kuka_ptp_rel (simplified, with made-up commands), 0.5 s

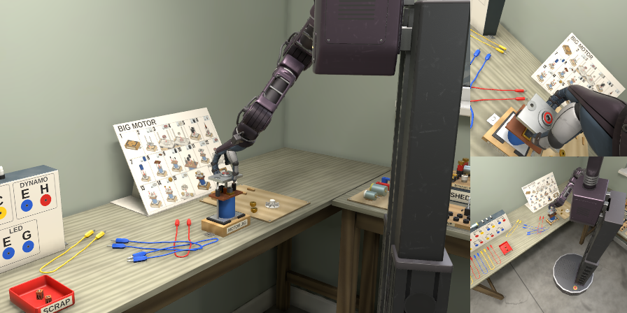R joints 37 61 -94 112 0 -68 116, 365 -277 159, 1 0 -100, 87 -50 1, 51, tips 14 9 105, 19 72 105, 5 72 105, -8 36 47, -18 35 42. Torso joints 925. Base. Camera 84 1118 599, 17 -95 -26, -98 -18 0

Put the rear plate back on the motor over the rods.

PTP_REL {A1 -1.46, A2 -1.97, A3 0.06, A4 -4.00, A5 -1.33, A6 2.00, A7 1.02}
GRIP(36.3)
